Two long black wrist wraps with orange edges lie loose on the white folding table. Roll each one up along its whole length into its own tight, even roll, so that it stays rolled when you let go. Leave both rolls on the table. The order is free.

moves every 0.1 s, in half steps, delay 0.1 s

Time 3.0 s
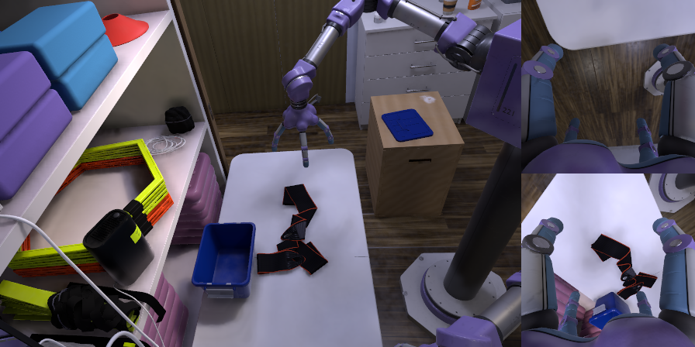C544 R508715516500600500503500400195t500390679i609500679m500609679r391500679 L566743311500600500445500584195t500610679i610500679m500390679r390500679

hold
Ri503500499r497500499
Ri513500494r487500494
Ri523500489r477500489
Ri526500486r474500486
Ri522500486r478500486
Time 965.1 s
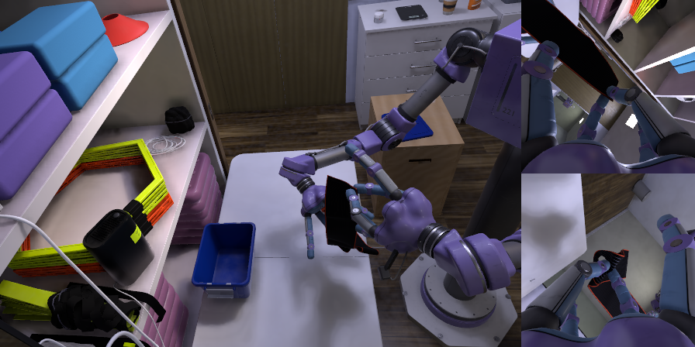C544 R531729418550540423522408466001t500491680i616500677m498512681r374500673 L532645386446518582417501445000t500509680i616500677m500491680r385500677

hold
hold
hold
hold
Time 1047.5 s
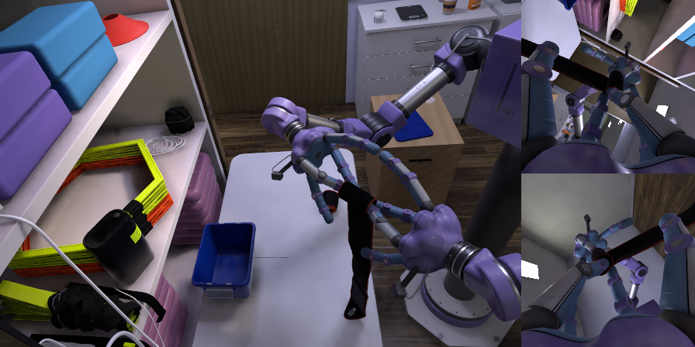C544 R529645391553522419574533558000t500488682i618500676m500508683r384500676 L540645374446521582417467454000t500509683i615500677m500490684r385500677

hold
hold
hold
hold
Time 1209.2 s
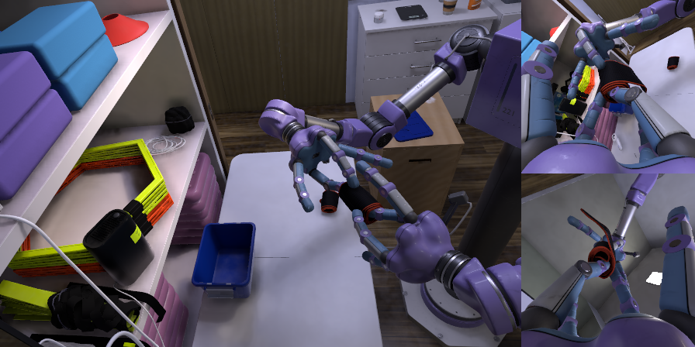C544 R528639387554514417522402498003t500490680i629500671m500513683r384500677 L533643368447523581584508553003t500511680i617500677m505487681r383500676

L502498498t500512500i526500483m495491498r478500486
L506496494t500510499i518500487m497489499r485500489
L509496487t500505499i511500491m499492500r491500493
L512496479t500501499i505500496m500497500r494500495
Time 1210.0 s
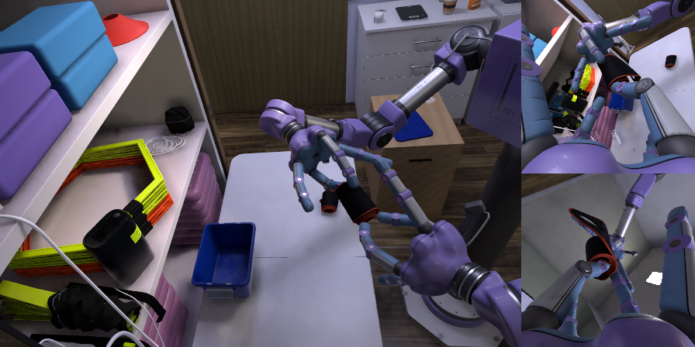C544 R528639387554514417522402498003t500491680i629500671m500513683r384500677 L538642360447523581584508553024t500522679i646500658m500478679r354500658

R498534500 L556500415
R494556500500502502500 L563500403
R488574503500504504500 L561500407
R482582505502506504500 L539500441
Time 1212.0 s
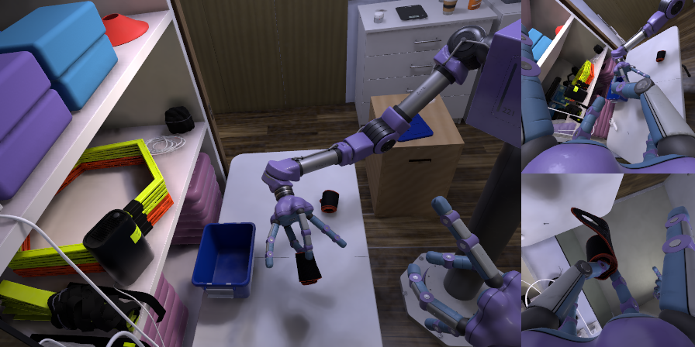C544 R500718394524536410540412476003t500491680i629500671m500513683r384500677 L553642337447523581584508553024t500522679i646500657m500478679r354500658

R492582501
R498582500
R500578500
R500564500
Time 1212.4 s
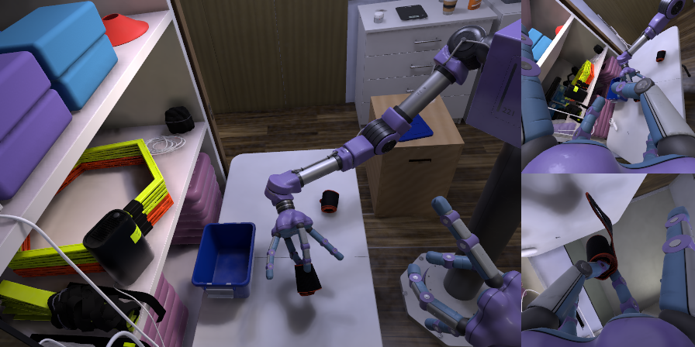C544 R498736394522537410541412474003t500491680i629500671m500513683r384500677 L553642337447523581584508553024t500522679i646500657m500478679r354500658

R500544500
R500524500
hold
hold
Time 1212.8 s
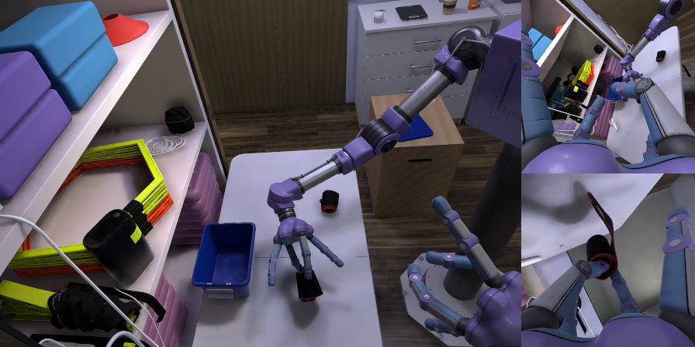C544 R498744394521537410541412474003t500491680i629500671m500513683r384500677 L553642337447523581584508553024t500522679i646500657m500478679r354500658

hold
hold
hold
hold
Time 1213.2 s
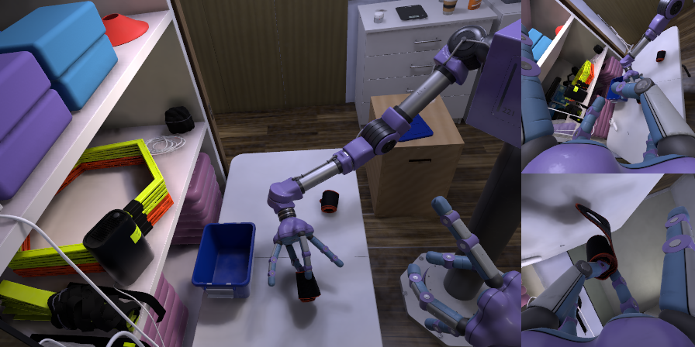C544 R498744394521537410541413474003t500491680i629500671m500513683r384500677 L553642337447523581584508553024t500522679i646500657m500478679r354500658

hold
hold
hold
hold
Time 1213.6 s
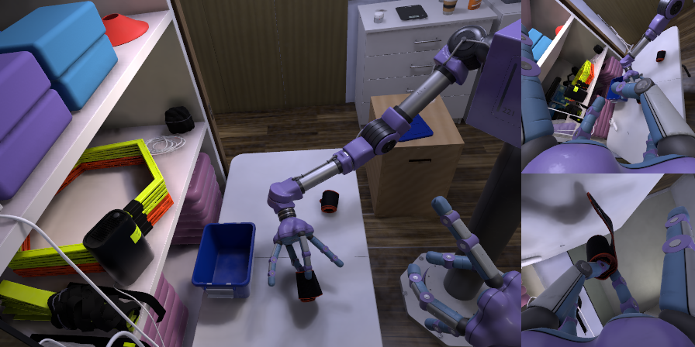C544 R498744394521537410541413473003t500491680i629500671m500513683r384500677 L553642337447523581584508553024t500522679i646500657m500478679r354500658

hold
hold
hold
hold
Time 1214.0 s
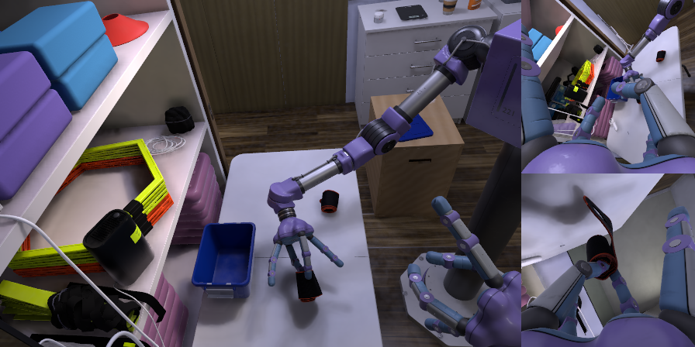C544 R498744394521537410541413473003t500491680i629500671m500513683r384500677 L553642337447523581584508553024t500522679i646500657m500478679r354500658

hold
hold
hold
hold
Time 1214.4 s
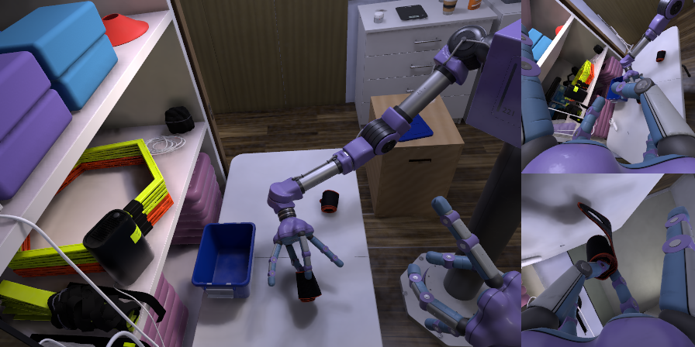C544 R498744394521537410541413473003t500491680i629500671m500513683r384500677 L553642337447523581584508553024t500522679i646500657m500478679r354500658

hold
hold
hold
hold
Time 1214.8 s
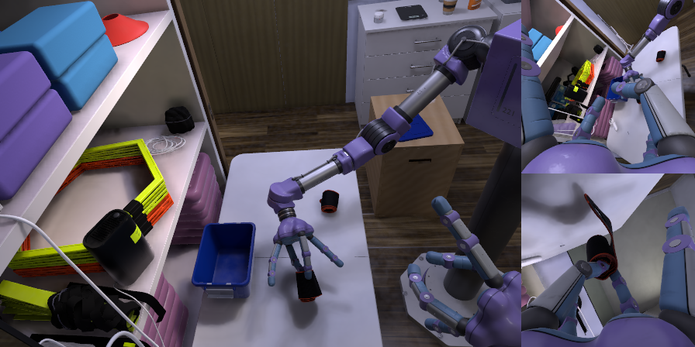C544 R498744394521537410541413473003t500491680i629500671m500513683r384500677 L553642337447523581584508553024t500522679i646500657m500478679r354500658

hold
hold
hold
hold
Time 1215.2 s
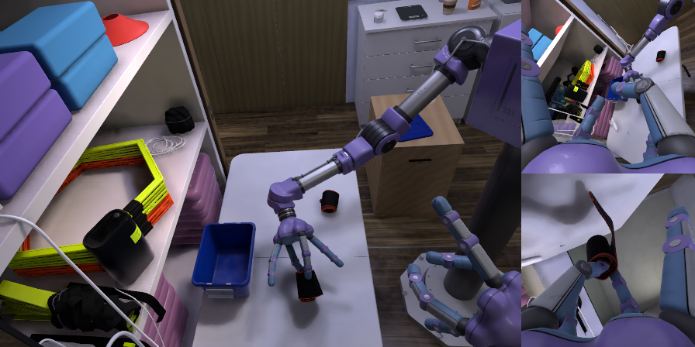C544 R498744394521537410541413473003t500491680i629500671m500513683r384500677 L553642337447523581584508553024t500522679i646500657m500478679r354500658

hold
hold
hold
hold
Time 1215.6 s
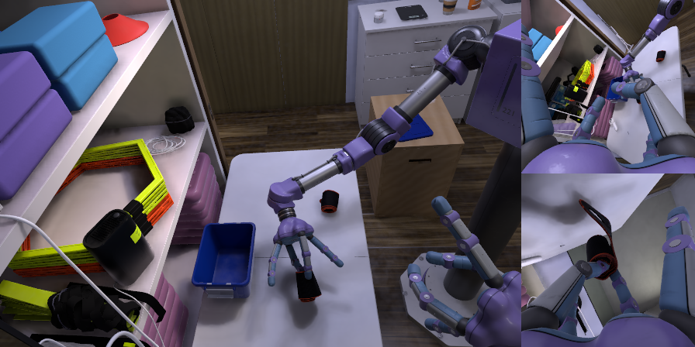C544 R498744394521537410541413473003t500491680i629500671m500513683r384500677 L553642337447523581584508553024t500522679i646500657m500478679r354500658

hold
R502516502
R504532502
R510540503498498504500
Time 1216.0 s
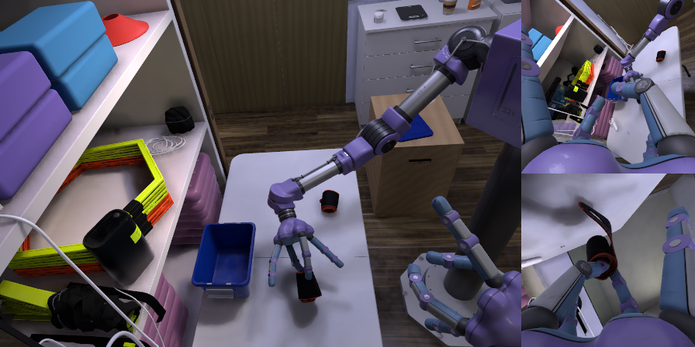C544 R499746394521537410541413473003t500491680i629500671m500513683r384500677 L553642337447523581584508553024t500522679i646500657m500478679r354500658

R514540505499498508500
R523540510499498508500
R529540514499496508500
R533536515
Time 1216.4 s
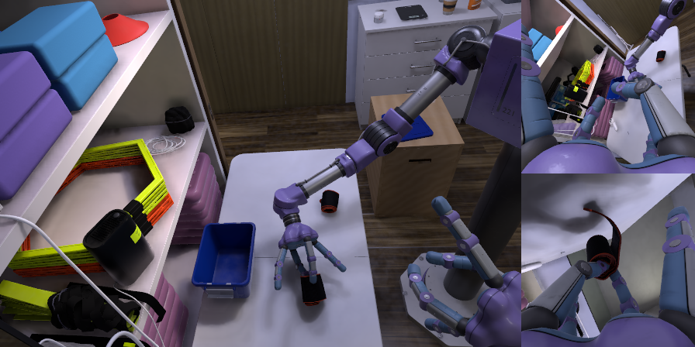C544 R502754396521537410546414475003t500491680i629500671m500513683r384500677 L553642337447523581584508553024t500522679i646500657m500478679r354500658

R537532517
R540528519502502498500
R539526517504502498500
R535522513502502496500
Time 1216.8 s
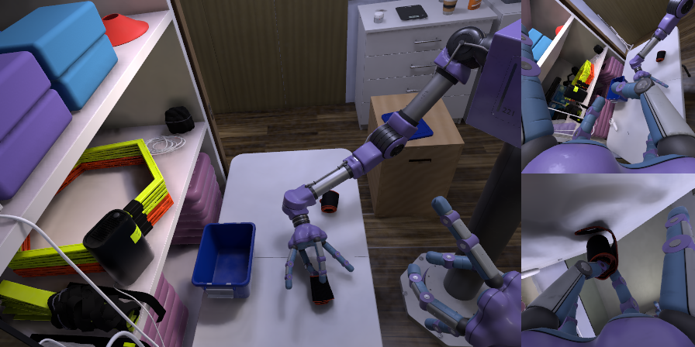C544 R509760399521538410547415475003t500491680i629500671m500513683r384500677 L553642337447523581584508553024t500522679i646500657m500478679r354500658

R527518512
R515510507500500498500
hold
hold
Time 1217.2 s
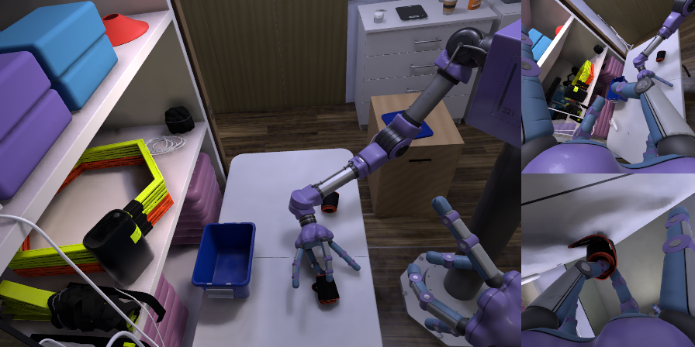C544 R515764401521539410545415473003t500491680i629500671m500513683r384500677 L553642337447523581584508553024t500522679i646500657m500478679r354500658

hold
Rt500510495m500482490
R502500502502500498500t500509496m500484492r499500499
R504504506503506488500t500508496i502500498m500486492r495500498
R509510507506510475500t500507496i504500497m500487493r492500496
R511514511506512471500t500506497m500487494r490500495
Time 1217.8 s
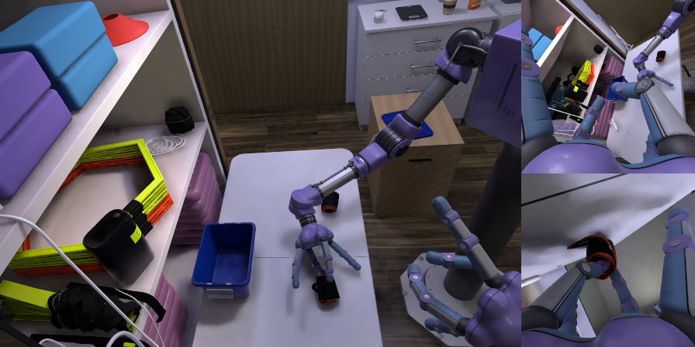C544 R515764402521539410543414473003t500491681i629500671m500514683r384500677 L553642337447523581584508553024t500522679i646500657m500478679r354500658

R513512511506512471500i502500498m500487494r490500494
R515514513508512471500i502500498m500488494r490500494
R515512513506512473500t500506497r492500495
R515510513504510480500i503500498m500489495r493500496
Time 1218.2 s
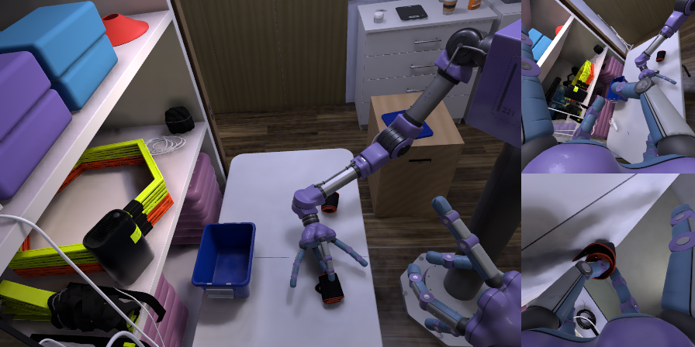C544 R518767404521539410519408465004t500490681i632500668m500514683r371500670 L553642337447523581584508553024t500522679i646500657m500478679r354500658

R517508513505508482500i503500498r495500497
R515504509503504486500i503500498r496500498
R512504505501502490500i503500498r498500498
R506502502
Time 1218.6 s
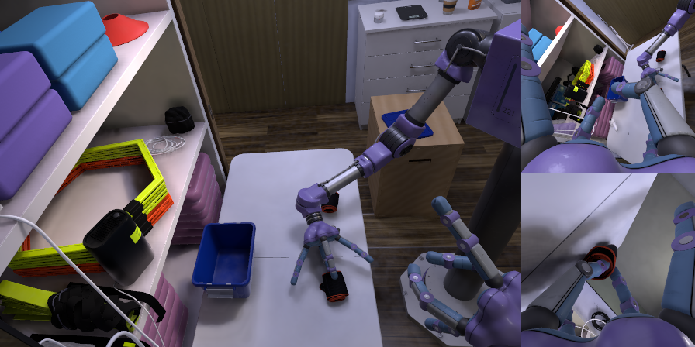C544 R522769407521539410504408461004t500490681i635500666m501514683r363500665 L553642337447523581584508553024t500522679i646500657m500478679r354500658

Rr498500498
R500500500500500500500i501500499r498500499
hold
hold
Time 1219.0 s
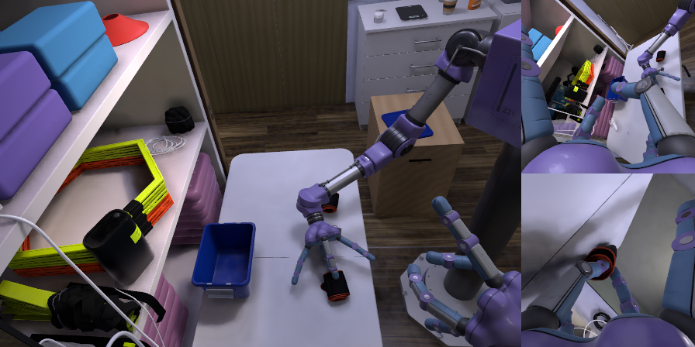C544 R522769407521539410502408461004t500490681i638500664m501514683r361500663 L553642337447523581584508553024t500522679i646500657m500478679r354500658

R504502504502502500500t500505497i501500499r499500499
R507504509506502498500i501500499r497500497
R511504515506502496500i502500499m499490495
R513504517506502496500r499500499
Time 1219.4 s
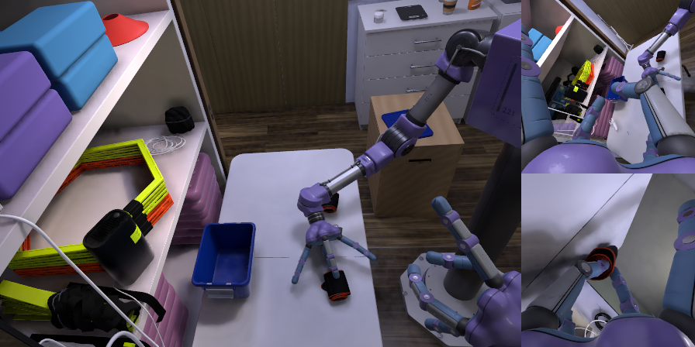C544 R523770407521540411501408460004t500490681i638500664m501513683r361500664 L553642337447523581584508553024t500522679i646500657m500478679r354500658

R515506517506502496500i501500499
R515504515506502494500i501500499
R513502511506502496500
R511502509504502496500i501500499
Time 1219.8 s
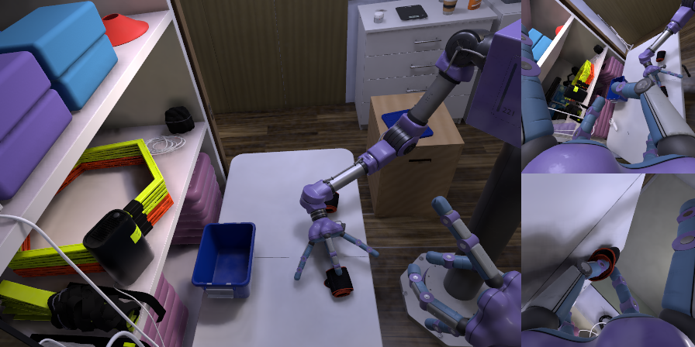C544 R526771411521543412496411455004t500489681i640500663m501513683r359500662 L553642337447523581584508553024t500522679i646500657m500478679r354500658

R504502506502502498500
hold
hold
hold
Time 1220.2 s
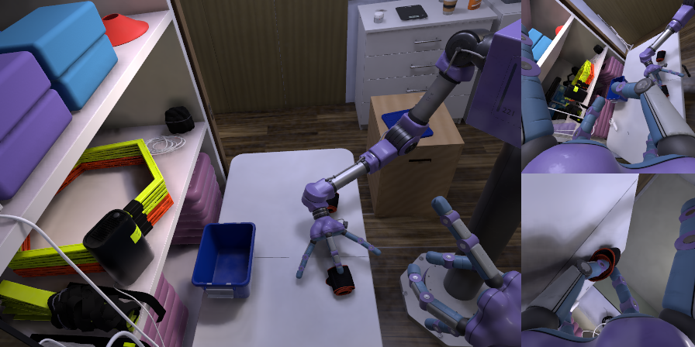C544 R527771412520544413494412454004t500489681i641500662m501513683r359500662 L553642337447523581584508553024t500522679i646500657m500478679r354500658

R500498500502498502500t500504498i501500499m499493496r499500499
R502496498504498506500t500495499i503500498m499501497r497500498
R502496496509496507500t500486499i504500496m499512498r495500496
R502496494511496509500t500484499i504500497m499515497
R499494492513496511500t500486499m500515498r498500498
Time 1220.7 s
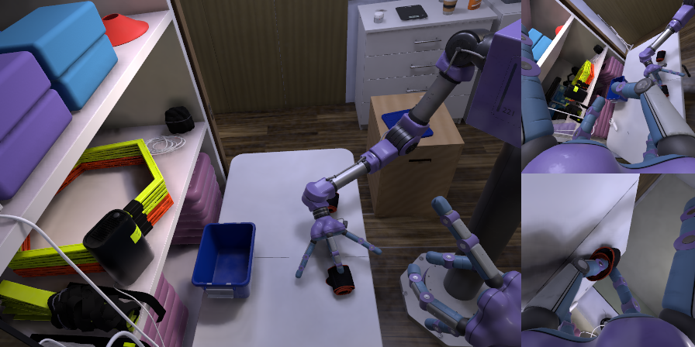C544 R528771412520548415498413451010t500484680i645500659m500514680r356500659 L553642337447523581584508553024t500522679i646500657m500478679r354500658

R501496492513494511500t500493499i504500496m500508499
R501498490513494511500t500496500i503500497m500503500
R501498490511494511500t500497500r497500498
R501496492511494511500t500497501i503500497
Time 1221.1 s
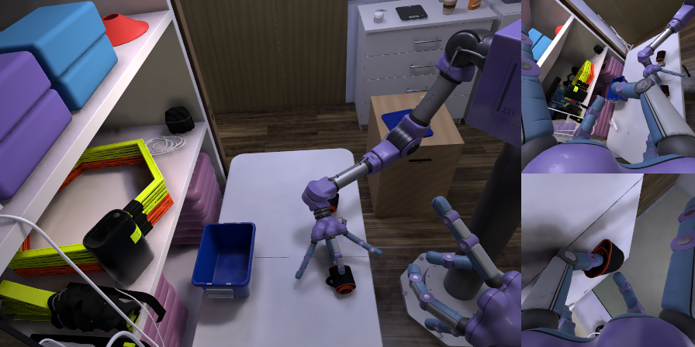C544 R528770411519557420507418443035t500473678i644500659m500528679r357500660 L553642337447523581584508553024t500522679i646500657m500478679r354500658

R502496494509496509500t500497501r498500498
R501496492506498506500
R502496494504498502500
R500496494t500499501
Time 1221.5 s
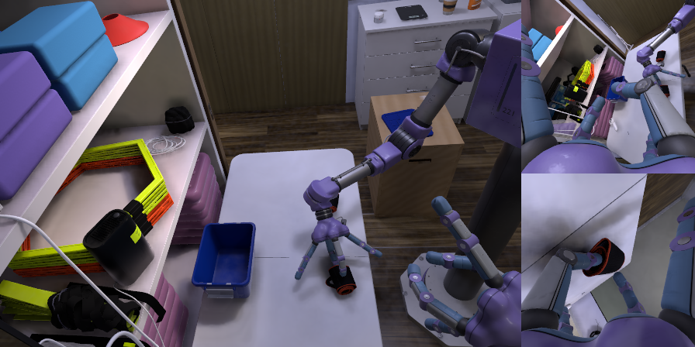C544 R528769409517563425514423438037t500471678i644500660m500528679r354500657 L553642337447523581584508553024t500522679i646500657m500478679r354500658

R500496496
Rt500500501
Rt500501500
Rt500502500
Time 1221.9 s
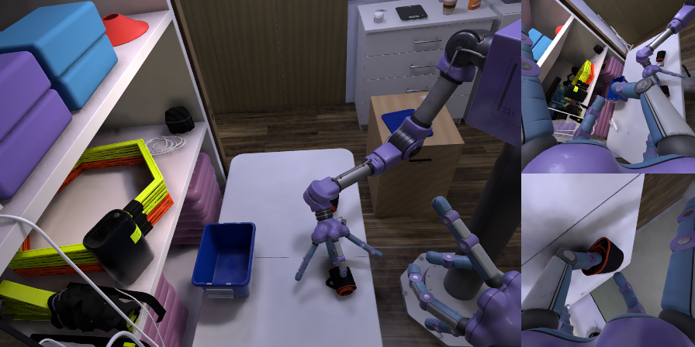C544 R528769408518564425514423438038t500471679i644500660m500528679r354500657 L553642337447523581584508553024t500522679i646500657m500478679r354500658

hold
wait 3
R500500502502500502500
R500500504504500502500
R499500508506500502500
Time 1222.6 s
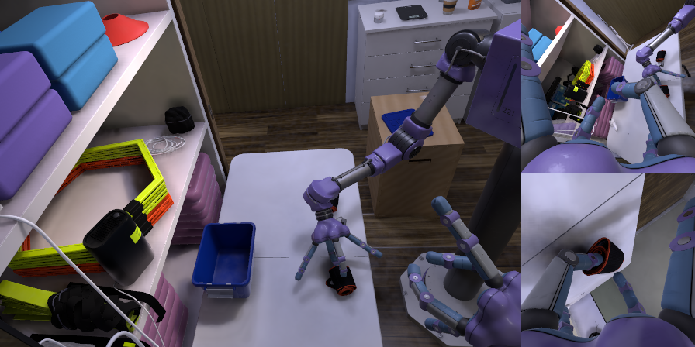C544 R528769409517565426515424437036t500472679i644500660m500528679r354500657 L553642337447523581584508553024t500522679i646500657m500478679r354500658

R495502514
R494502523502500500500
R492502531
R491496533
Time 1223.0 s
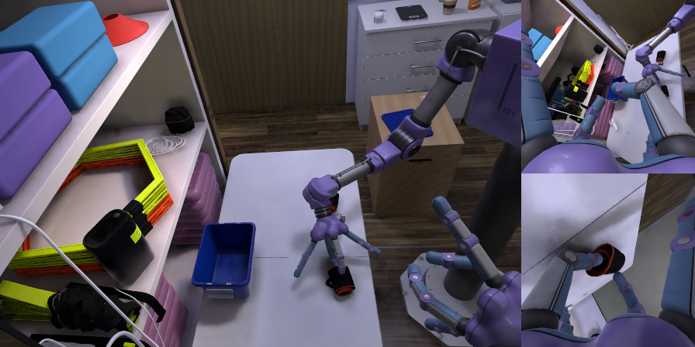C544 R527769413517567427515425435036t500472679i644500660m500528679r354500657 L553642337447523581584508553024t500522679i646500657m500478679r354500658

R491490533
R486474531
R484456525
R479438518
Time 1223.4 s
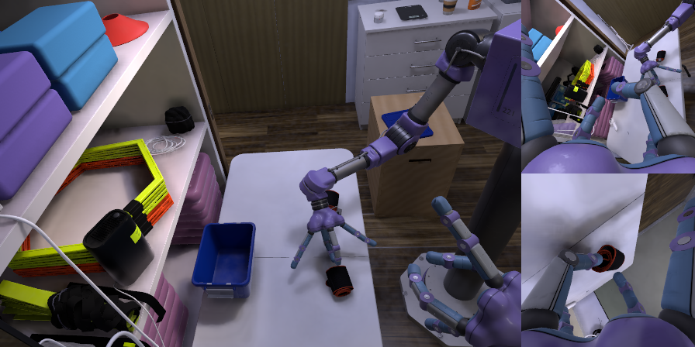C544 R524765419517567427515425435036t500472679i644500660m500528679r354500657 L553642337447523581584508553024t500522679i646500657m500478679r354500658

R477424508
R476416500
R480420496
R488438497
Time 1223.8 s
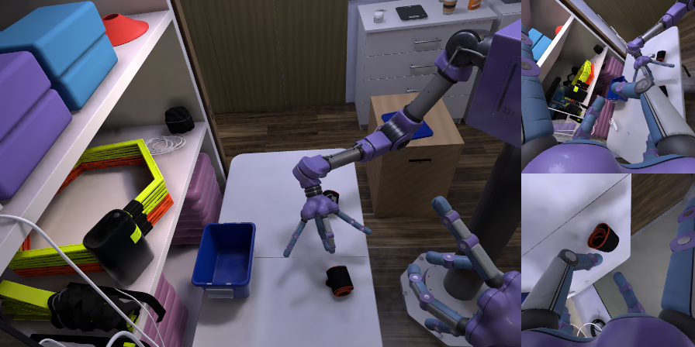C544 R520749421517567427515425435036t500472679i644500660m500528679r354500657 L553642337447523581584508553024t500522679i646500657m500478679r354500658

R494458498
R496478498
hold
hold
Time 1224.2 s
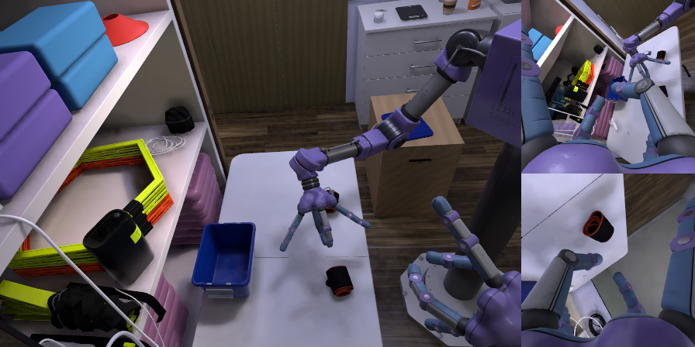C544 R518741421517567428515426435036t500472679i644500660m500528679r354500657 L553642337447523581584508553024t500522679i646500657m500478679r354500658

hold
hold
R508508493504504500500t500506500i502500498m500495500
R513514487508508501500
R520522476510512501500t500506500m500495500
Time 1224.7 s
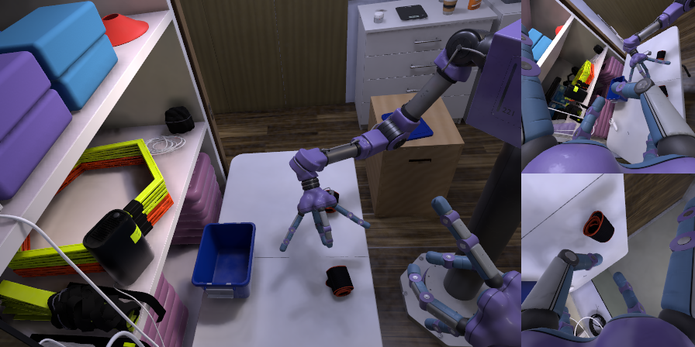C544 R519742420516567428514426434034t500473679i643500660m500527679r354500657 L553642337447523581584508553024t500522679i646500657m500478679r354500658

R524528470514514501500t500506500i503500497m500495500
R528534468516516501500t500506500m500495500
R528532468516518501500t500506500m500495500
R528532470516518501500t500506500m500494500
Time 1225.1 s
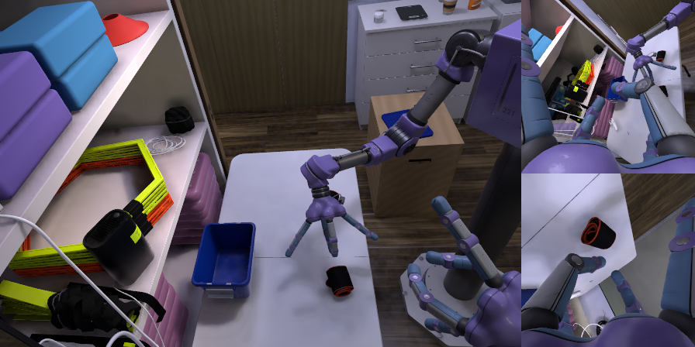C544 R523748415509574433508433426020t500482679i642500661m500521679r354500657 L553642337447523581584508553024t500522679i646500657m500478679r354500658

R528532468516516501500t500506500m500494500
R528532468516516501500t500506499m500494499
R528530468516518503500t500506499m500494499
R528532468516518503500t500505500m500494500
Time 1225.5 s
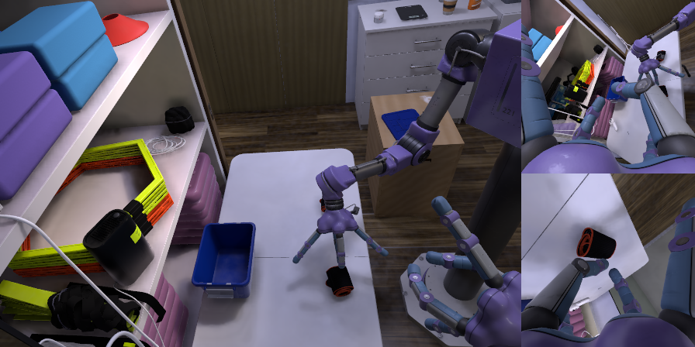C544 R528754409502580440499440420008t500488680i642500661m500515679r354500657 L553642337447523581584508553024t500522679i646500657m500478679r354500658

R526534470514516501500t500503500m500495500
R513536481510510501500m500495500
R497536492t500504498m500495497r501500501
R488530499500500500500t500505497i501500499m500494496r505500505
